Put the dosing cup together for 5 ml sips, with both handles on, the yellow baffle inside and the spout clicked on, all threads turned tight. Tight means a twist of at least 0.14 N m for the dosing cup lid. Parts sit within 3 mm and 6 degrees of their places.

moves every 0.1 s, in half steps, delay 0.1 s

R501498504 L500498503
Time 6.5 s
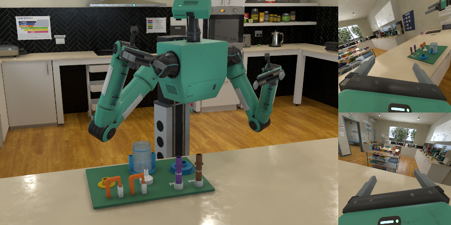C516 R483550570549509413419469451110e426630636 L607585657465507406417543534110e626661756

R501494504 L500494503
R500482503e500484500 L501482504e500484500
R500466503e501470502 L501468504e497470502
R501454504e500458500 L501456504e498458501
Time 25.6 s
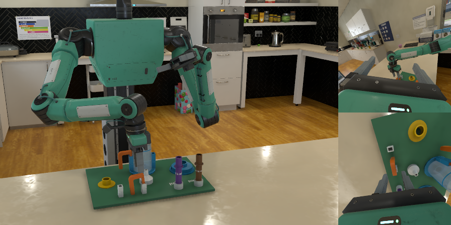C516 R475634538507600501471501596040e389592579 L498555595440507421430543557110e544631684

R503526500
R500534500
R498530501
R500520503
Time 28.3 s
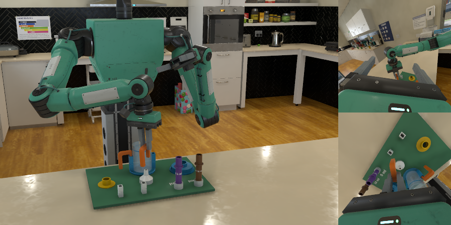C516 R481621552506600502406505535013e389584575 L498555595440507421430543557110e544631684

R514484549496420501500
R513486548497420502500
R514490547497420502500
R514492547497420502500
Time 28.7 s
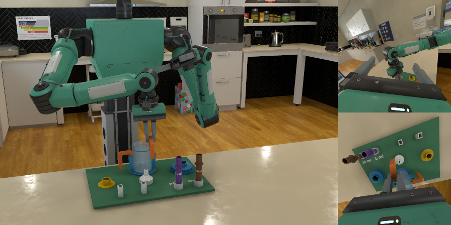C516 R484618562504600502403504475013e391580574 L498555595440507421430543557110e544631684

R513492548498418501500
R512494546498418501500
R512498546498420501500
R512500546498420501500
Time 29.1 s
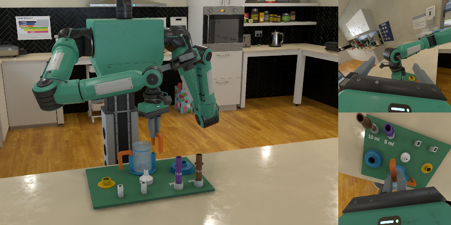C516 R487617572502600502435502424013e393577573 L498555595440507421430543557110e544631684

R510502547498420501500
R509506546498420501500
R508512544500420503500
R505520541500426503500
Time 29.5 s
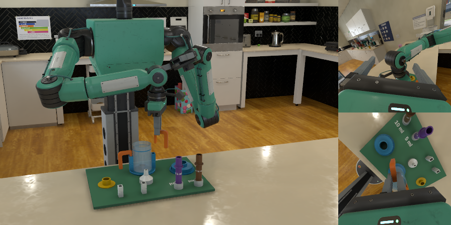C516 R489618582501600501490501401013e397574572 L498555595440507421430543557110e544631684

R498532531500442503500
R493538520500460500500
R486536508500478500500
R484528499
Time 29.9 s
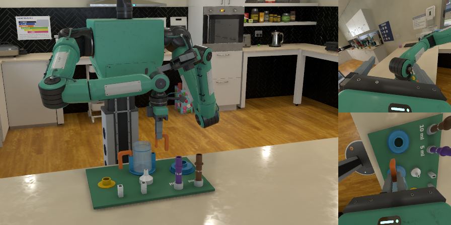C516 R489625587499600500528501404013e398575572 L498555595440507421430543557110e544631684

R489514498
hold
hold
hold
R495500504502500499500
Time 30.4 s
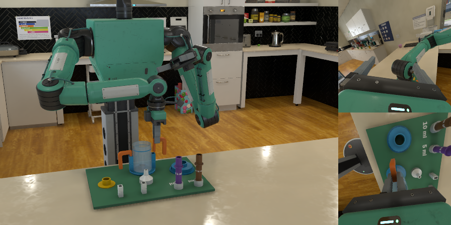C516 R487628587499600500529500404013e396577573 L498555595440507421430543557110e544631684

R491504504503500498500
R492508503
R496510501
R498510501
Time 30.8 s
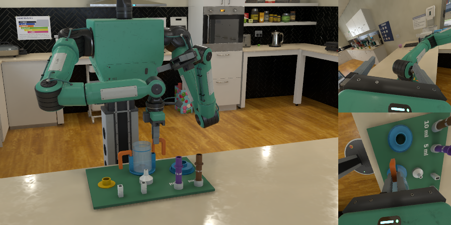C516 R486629587500600502529502404013e394578573 L498555595440507421430543557110e544631684

R498508501
R500504503
hold
hold
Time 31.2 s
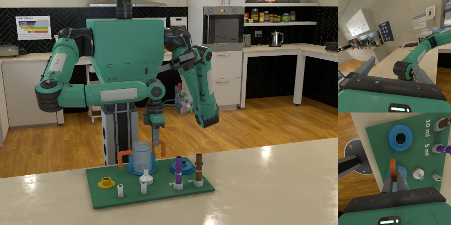C516 R486631587500600502529502404013e394578573 L498555595440507421430543557110e544631684

R498498501
R498500501
R498508501
R498516501
R500520503
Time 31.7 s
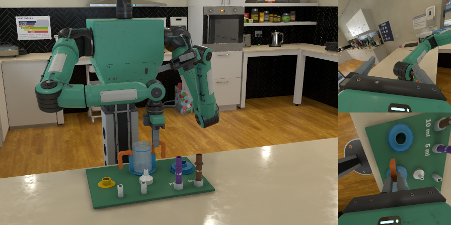C516 R486633587500600502529502404013e394579573 L498555595440507421430543557110e544631684

R500522503
R498518501
R498514501499500498517
hold
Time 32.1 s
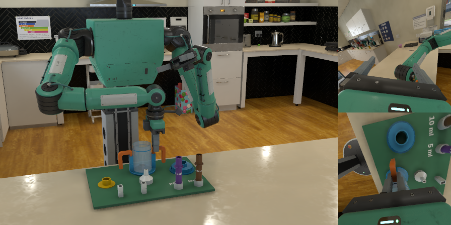C516 R486637587500600502529502404013e394581574 L498555595440507421430543557110e544631684

hold
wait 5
R498500501
Re500508503
hold
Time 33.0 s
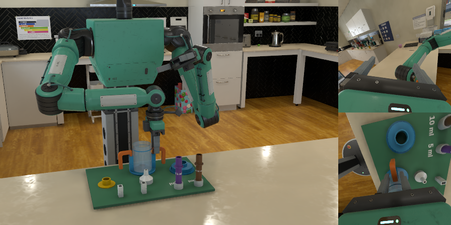C516 R486638587501600501529501404030e394581574 L498555595440507421430543557110e544631684

hold
hold
R498478501
R500458500502500499500
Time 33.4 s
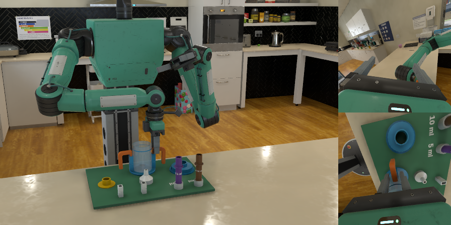C516 R486638587501600501529501404030e393582575 L498555595440507421430543557110e544631684

R506446491503508490500
R512446476505518479520
R523448453508532460500
R533452433507542442500
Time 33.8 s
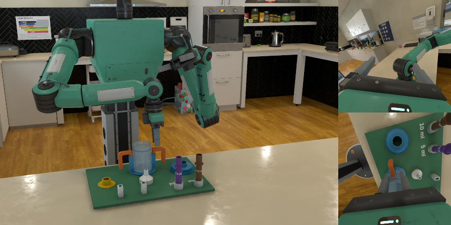C516 R488628584508600503523501403031e391579573 L498555595440507421430543557110e544631684

R538460420502548436500
R540468416497550435500
R542476412490550436500
R542482412485548436500
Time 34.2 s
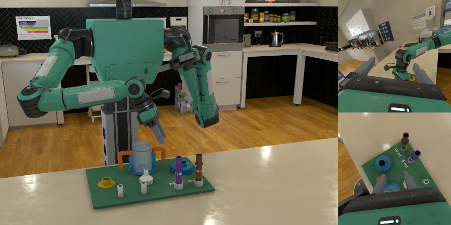C516 R496620568550587495489501401050e377586577 L498555595440507421430543557110e544631684

R539496424484542447500
R532512442483532460500
R524522465488518477500
R517526485
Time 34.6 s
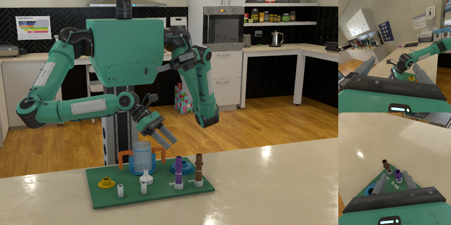C516 R504618551573561468460501408050e373599585 L498555595440507421430543557110e544631684

R508516497499502498500
hold
hold
hold
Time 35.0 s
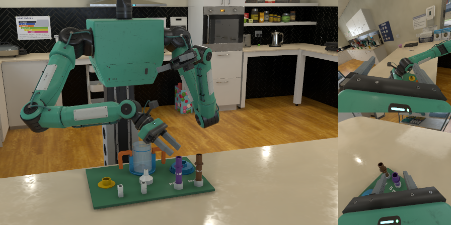C516 R506622549574557465457501410050e375602588 L498555595440507421430543557110e544631684

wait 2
R502500503
hold
R500498503
hold
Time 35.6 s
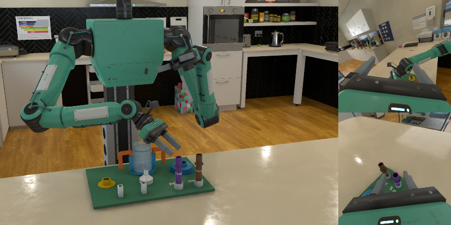C516 R506622549574557465457501410050e375602588 L498555595440507421430543557110e544631684

hold
R504510499
R510524497
R515534497
R514536495
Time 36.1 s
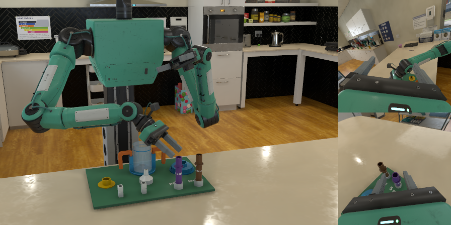C516 R507625549574557465457501410050e376603588 L498555595440507421430543557110e544631684

R512528496
R506516498
R503506500
hold
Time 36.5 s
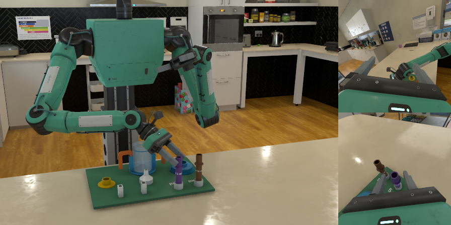C516 R510631547574557465457501410050e379605589 L498555595440507421430543557110e544631684

hold
R498498501500500500460
R498498501500500500460
R498498501500500500463
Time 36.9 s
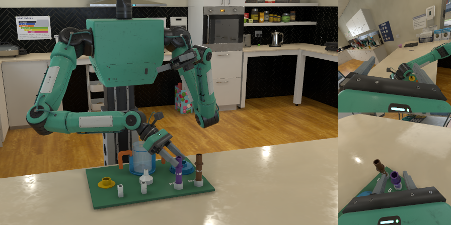C516 R510632547574557465457501410037e379606590 L498555595440507421430543557110e544631684

R500498503
hold
hold
R500482503
R500466503
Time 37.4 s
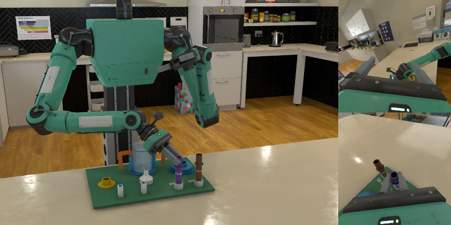C516 R510631547574557465457501410020e379606590 L498555595440507421430543557110e544631684

R498452501
R495444504
R485438516
R471436531500496500500e469476488
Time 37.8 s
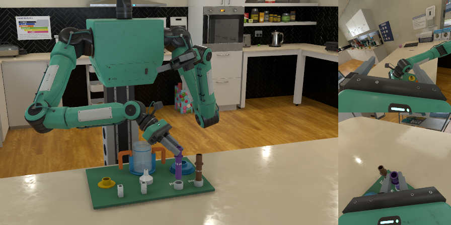C516 R509621548574557465457501410020e379603587 L498555595440507421430543557110e544631684

R452430553499492498500e448472491
R437430566500490500500e435472496
R427438576502490499500e427474502
R425448580502490499500e423474507
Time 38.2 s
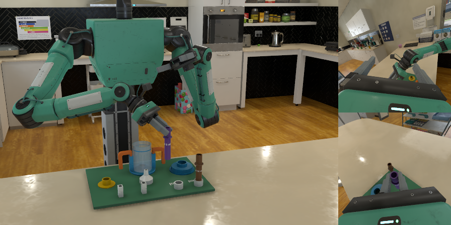C516 R498607559576557469462500408020e368598586 L498555595440507421430543557110e544631684

R423462584500488500500
R425476583500488500500
R435498570500490500500
R450520554501492502500
